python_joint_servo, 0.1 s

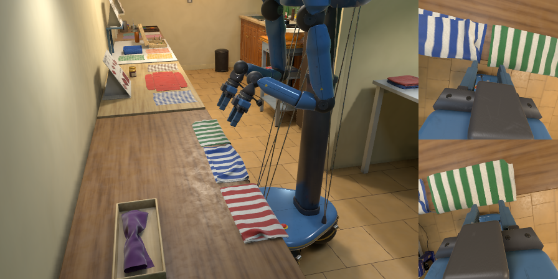R joints -28 -20 132 -13 -87 26, 376 -115 918, 47 0 -88, 0 -100 0, 46. L joints -29 -20 132 -13 -87 27, 376 110 917, 47 0 -88, 0 -100 0, 46. Torso joints 720. Base. Camera 778 1594 1540, -17 -89 -42, -98 20 -2
right.servo_j([-0.485, -0.357, 2.310, -0.221, -1.516, 0.445])
right.gripper.move(0.046)
left.servo_j([-0.501, -0.352, 2.303, -0.226, -1.516, 0.465])
left.gripper.move(0.046)
torso.move(0.720)
base.move(0.000, 0.000, 0.000)

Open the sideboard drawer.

right.servo_j([-0.491, -0.358, 2.312, -0.225, -1.518, 0.451])
left.servo_j([-0.499, -0.356, 2.306, -0.225, -1.513, 0.464])
base.move(-0.011, 0.027, 0.000)
